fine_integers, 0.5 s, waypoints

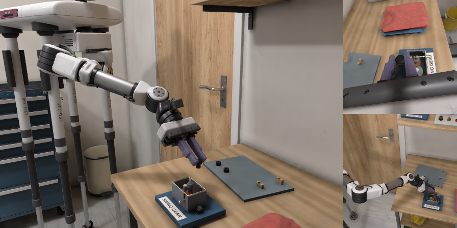R 874 -296 129, 74 -29 -60, -36 -93 1, 19. Base. Camera 1163 -903 428, -50 83 -25, 86 51 -3
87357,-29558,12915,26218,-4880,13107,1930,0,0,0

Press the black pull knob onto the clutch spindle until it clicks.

87025,-33185,12984,26221,-4878,13106,14,0,-20,1
